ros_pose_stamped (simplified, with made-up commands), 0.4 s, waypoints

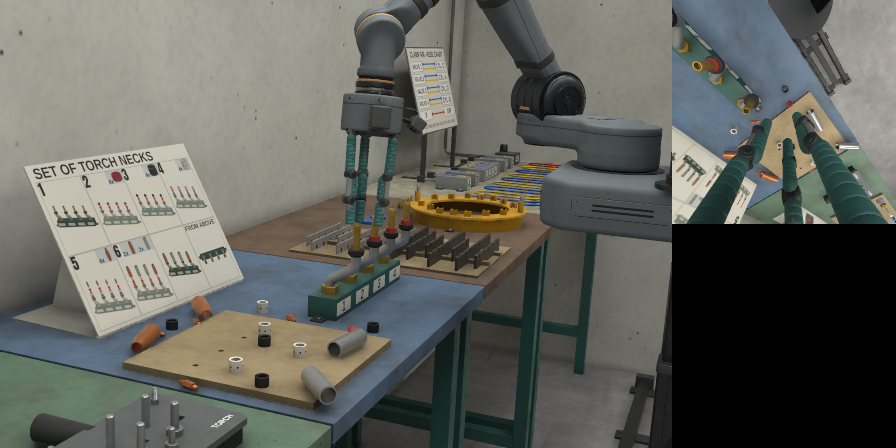R 428 243 185, 0 13 -99, -100 -6 -1, 39. Base. Camera -117 1579 475, 40 -89 -21, -91 -41 3
pose: {position: {x: 0.4280, y: 0.2432, z: 0.1854}, orientation: {x: -0.727, y: 0.684, z: 0.043, w: 0.048}}
gripper: {position: 0.0387}
base: {forward: 0.0000, left: 0.0000, turn_left: 0.000}

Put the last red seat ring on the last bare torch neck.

pose: {position: {x: 0.4195, y: 0.2853, z: 0.0426}, orientation: {x: -0.859, y: 0.498, z: 0.056, w: 0.105}}
base: {forward: 0.0000, left: 0.0001, turn_left: 0.000}
